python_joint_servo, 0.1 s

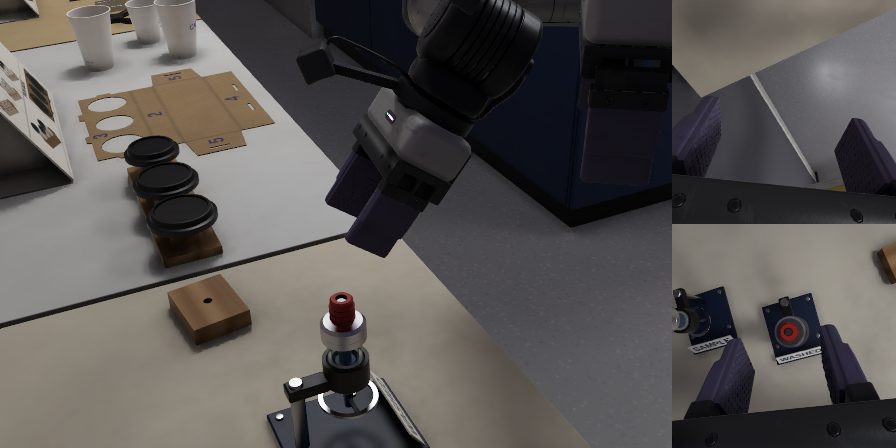R joints 91 37 -81 106 -121 90 73, 602 -158 243, 58 -7 -81, -12 -99 0, 56. L joints 112 15 -83 88 -69 101 41, 487 0 363, 1 -3 -100, -57 -82 2, 94. Torso joints 315. Camera 818 389 591, -29 -81 -52, -93 37 -6
right.servo_j([1.597, 0.644, -1.406, 1.843, -2.107, 1.564, 1.277])
right.gripper.move(0.056)
left.servo_j([1.951, 0.269, -1.452, 1.534, -1.206, 1.764, 0.717])
left.gripper.move(0.094)
torso.move(0.315)

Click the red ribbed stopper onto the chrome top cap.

right.servo_j([1.600, 0.644, -1.403, 1.844, -2.102, 1.569, 1.277])
